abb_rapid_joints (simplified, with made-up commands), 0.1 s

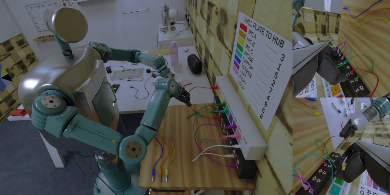R joints 59 12 -56 96 40 -69 -42, 548 31 219, 64 -9 -76, -1 99 -12, 7, tips 18 31 106, 18 63 108, 7 43 74. L joints 51 50 -55 116 55 -54 -47, 506 156 183, 64 10 -76, 0 99 12, 7, tips 18 -31 106, 18 -63 108, 6 -44 74. Torso joints 355. Base. Camera 457 -626 778, -15 78 -60, 99 7 -15
T_ROB_R: MoveAbsJ [59.4,12.4,-56.2,96.2,39.6,-69.4,-41.5], v10, fine, tool0;
T_ROB_R: g_MoveTo 7.1;
T_ROB_R: Set_thumb [17.6,31.0,106.5];
T_ROB_R: Set_index [17.7,63.0,108.0];
T_ROB_R: Set_middle [6.5,43.3,73.7];
T_ROB_L: MoveAbsJ [51.1,49.6,-55.4,116.4,55.5,-54.1,-47.2], v10, fine, tool0;
T_ROB_L: g_MoveTo 7.4;
T_ROB_L: Set_thumb [17.8,-31.0,106.3];
T_ROB_L: Set_index [17.9,-63.4,107.6];
T_ROB_L: Set_middle [6.4,-43.6,74.5];
Set_torso [355.1];
Set_base [0.0,0.0,0.0];

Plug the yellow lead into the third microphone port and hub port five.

T_ROB_R: MoveAbsJ [55.8,16.3,-55.3,103.7,35.0,-71.7,-35.1], v300, fine, tool0;
T_ROB_R: g_MoveTo 7.2;
T_ROB_R: Set_thumb [17.6,31.1,106.5];
T_ROB_R: Set_index [17.5,62.6,108.0];
T_ROB_R: Set_middle [6.5,43.5,73.9];
T_ROB_L: MoveAbsJ [46.0,53.3,-53.2,123.2,48.0,-53.7,-37.3], v300, fine, tool0;
T_ROB_L: g_MoveTo 7.3;
T_ROB_L: Set_thumb [17.8,-31.1,106.3];
T_ROB_L: Set_index [17.1,-63.0,107.5];
T_ROB_L: Set_middle [6.4,-43.6,74.7];
Set_base [0.1,0.0,0.0];
